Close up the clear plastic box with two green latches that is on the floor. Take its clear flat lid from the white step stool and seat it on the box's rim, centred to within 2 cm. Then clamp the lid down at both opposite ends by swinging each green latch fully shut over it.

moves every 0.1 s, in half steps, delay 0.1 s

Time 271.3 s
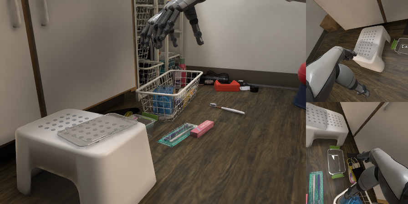C519 R505528497500600500404500472096t515488623i521606624m504606625r487607622l472604602e587458529 L517519422500600500596500528096t515512623i521394624m504394625r487393622l472396602e588493386

hold
Rt500499499i500502499
Rt500492497i500509496m500505498r500503499
Rt498485492i500518489m500512493r500509495l499505497
Rt500480488i500521486m500520487r500516490l499511492
Rt500484487i500515488m500515488r500517488l498518484
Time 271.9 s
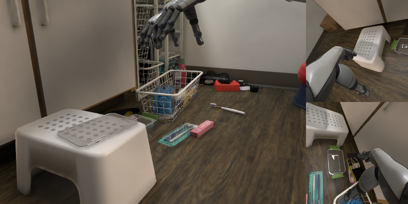C519 R505528497500600500404500472096t515481620i521613621m504611623r487610620l472605602e587458529 L517519422500600500596500528096t515512623i521394624m504394625r487393622l472396602e588493386

Rt499490491i500509491m500510492r500511491l499513487
Rt500496494m500506494r500507494
Rr500506495l499504495
Rt501500500i500499501m500501500r500502498l500502498
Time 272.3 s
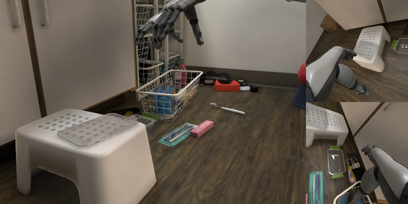C519 R505528497500600500404500472096t514464607i521629608m504628610r487626608l471621589e587458529 L517519422500600500596500528096t515512623i521394624m504394625r487393622l472396602e588493386

R493500486500506500500t501504505i500495504m500496504r500495504l501498502 L507498485
R483498461500514500500r500495504 L517498464
R472498436500522500500t500505504i500496504m500494504r500495504 L523498449
R463496419500528500500t500504503i500496503m500496503 L525498446
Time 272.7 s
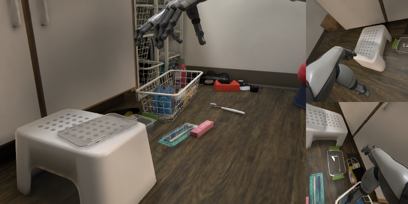C519 R503528491500600500402500479096t515467611i521625611m504626612r487625610l471619590e586468523 L519518417500600500596500528096t515512623i521394624m504394625r487393622l472396602e592493381

R456494409500532500500t500502501i500499500m500499500 L522496446
R454494404499534502500t500501501i500498502m500499501 L522496448
R458496406499532502500t500500499i500500501 L523496451
R457496407500532500500t500504502i500497502m500498501 L522498453
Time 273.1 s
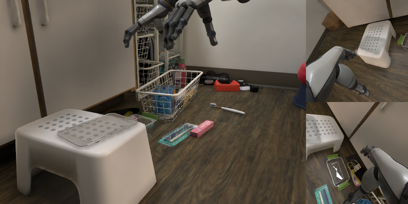C519 R493527472499600499400499503096t515470613i521623613m504623614r487623611l471619590e576487502 L524517406500600500596500528096t515512623i521394624m504394625r487393622l472396602e599492372

R456494405500532500500t499500500i500499500m501500500 L518498456e524488458
R455494402499532502500t500503502i500497501m500499500e426522411 L517498459e521488459
R456494405499532502500t500499500i500501500m500501500e413506436 L517498464
R456494409500534500500t500501501i500499501m500499501e409494440 L516498465
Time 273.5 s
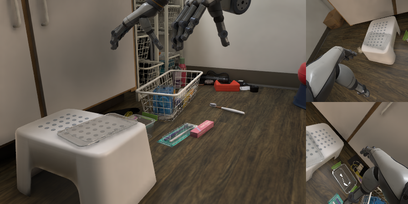C519 R484525451499600499404499527096t515472614i521620614m504622615r487623611l471619590e560492482 L528517396500600500596500528096t515512623i521394624m504394625r487393622l472396602e604490364

R457494407500534500500t500505503i500497502m500498502e407484435 L514498469
R455496407499532502500t500499499i500501499m500501500e411474426 L512498475
R454496408499532502500i500502499m500501500e427466409 L509500480
R455494407497532501500m500501499e433454401 L508500482
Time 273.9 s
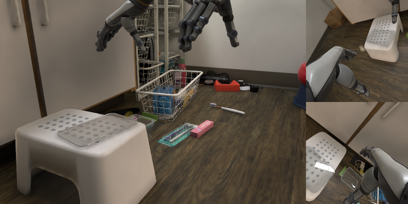C519 R474524431498600499413499550096t515474615i521620615m504622616r487623611l471619590e542487465 L531516390500600500596500528096t515512623i521394624m504394625r487393622l472396602e608487358

R463494417497528501500e439450417 L506500487
R474496442500520500500e452454442 L503500493
R485498466500512500500e472468465 L502500496
hold
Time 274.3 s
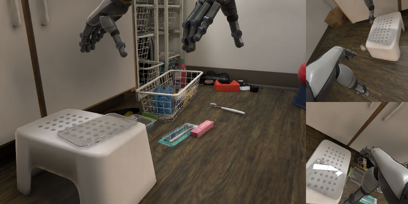C519 R467523416498600499423499564096t514472614i521622614m504622615r487623611l471619591e532479453 L532516388500600500596500528096t515512623i521394624m504394625r487393622l472396602e609486357

R499502497
hold
hold
R500504500 L500504500
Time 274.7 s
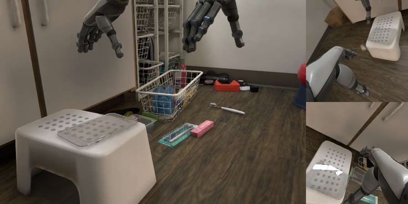C519 R466523414498600499425499566096t514472614i521622614m504622615r487623611l471619591e531477451 L532516388501600500596500528096t515512623i521394624m504394625r487393622l472396602e609486357

R500514500e499514502 L500514500e500514500
R500526500e499530502 L500526500e498530499
R499538502e500542500 L500538500e498540499
R500548500e503542499 L500548500e503540499
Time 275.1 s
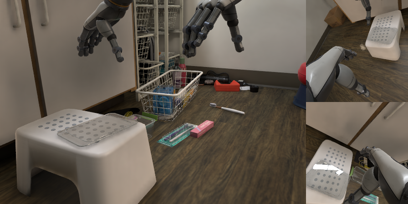C519 R466527414498600499425499566096t514472614i521622614m504622615r487623611l471619591e531482451 L532521388500600500596500528096t515512623i521394624m504394625r487393622l472396602e609491357

R500554500e503542499 L500552500e504540500
R500548500e500542500 L500548500e502540501
R500540500e500540500 L500540500e500540500
R500538500e500540500 L500540500e500540500
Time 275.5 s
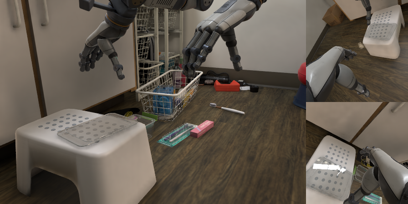C519 R466538414498600499425499566096t514472614i521622614m504622615r487623611l471619591e531491451 L532531388501600500596500528096t515512623i521394624m504394625r487393622l472396602e610500357

R500540500e500542500 L500540500e500540500
R500542500e500542500 L500540500e500542500
R500540500e500542500 L500538500e500542500
R500540500e500542500 L500540500e500542500
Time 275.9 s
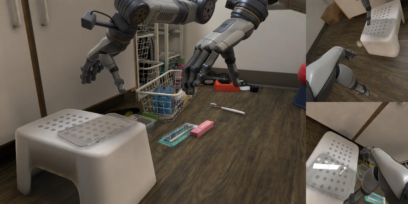C519 R466547414498600499424499566096t514472614i521622614m504622615r487623611l471619591e531500451 L532540388501600500596500528096t515512623i521394624m504394625r487393622l472396602e610509357

R500542500e500542500 L500542500e500542500
R500542500e500542500 L500542500e500542500
R500538500e499542502 L500538500e500542500
R500530500e497542501 L500530500e496544500
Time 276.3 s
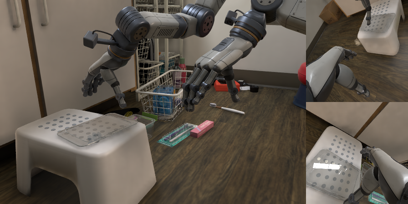C519 R466556414498600499425499566096t514472614i521622614m504622615r487623611l471619591e531509451 L532549388500600500596500528096t515512623i521394624m504394625r487393622l472396602e610518357

R500518500e497528501 L500518500e496530500
hold
R500500500
hold
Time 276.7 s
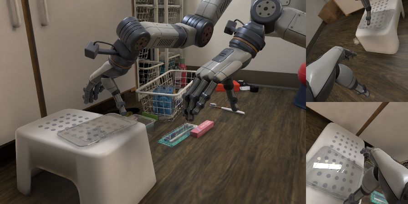C519 R466559414498600499425499566096t514472614i521622614m504622615r487623611l471619591e531513451 L532552388500600500596500528096t515512623i521394624m504394625r487393622l472396602e609522357

hold
R497518488
R495534473e487480481
R495540469e480474476
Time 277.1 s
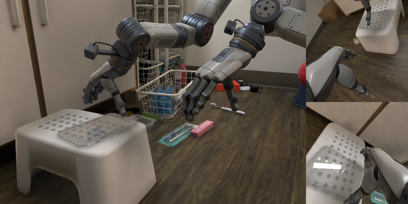C519 R466562412498600499424499566096t514472614i521622614m504622615r487623611l471619591e530511449 L532552388500600500596500528096t515512623i521394624m504394625r487393622l472396602e609522357

R493538472e487470472
R495532482e493478477
R499524493e497488488
R501522498e498492495
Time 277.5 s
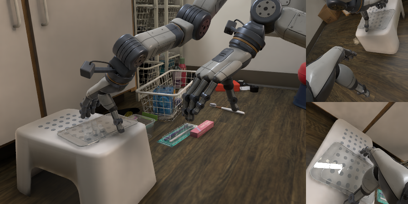C519 R465569408498600499425499566096t514472614i521622614m504622615r487623611l471619591e528506444 L532552388500600500596500528096t515512623i521394624m504394625r487393622l472396602e609522357

R500518500e497494497
R502516501498498499500e500498500
Rt502500500e502502501
Rt503500500
